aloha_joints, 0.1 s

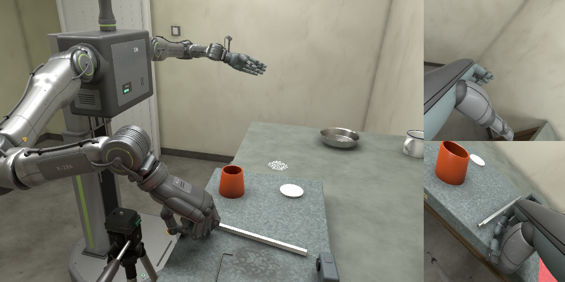R joints 14 69 94 74 -68 -6, 599 -600 965, 0 0 -100, 97 24 0, 3, tips 20 40 127, 22 70 128, 8 52 79, -11 48 71, -25 47 64. L joints -1 83 137 18 -72 163, 580 528 1142, 90 -28 -33, -24 -96 16, 114, tips 18 13 147, 25 -124 148, 5 -124 149, -15 -125 145, -33 -123 122. Torso joints 727. Camera 782 -1088 1421, -25 88 -40, 96 27 0
[-0.012, 1.442, 2.386, 0.316, -1.257, 2.845, 1.00, 0.018, 0.013, 0.147, 0.025, -0.124, 0.148, 0.005, -0.124, 0.149, -0.015, -0.125, 0.145, -0.033, -0.123, 0.122, 0.246, 1.208, 1.645, 1.299, -1.181, -0.105, 0.02, 0.020, 0.040, 0.127, 0.022, 0.070, 0.128, 0.008, 0.052, 0.079, -0.011, 0.048, 0.071, -0.025, 0.047, 0.064, 0.727]

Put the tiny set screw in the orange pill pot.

[-0.011, 1.443, 2.387, 0.317, -1.257, 2.845, 1.00, 0.018, 0.013, 0.147, 0.025, -0.124, 0.148, 0.005, -0.124, 0.149, -0.015, -0.125, 0.145, -0.033, -0.123, 0.122, 0.246, 1.219, 1.650, 1.307, -1.187, -0.099, 0.00, 0.021, 0.042, 0.127, 0.022, 0.067, 0.128, 0.008, 0.053, 0.077, -0.012, 0.049, 0.069, -0.025, 0.048, 0.062, 0.727]
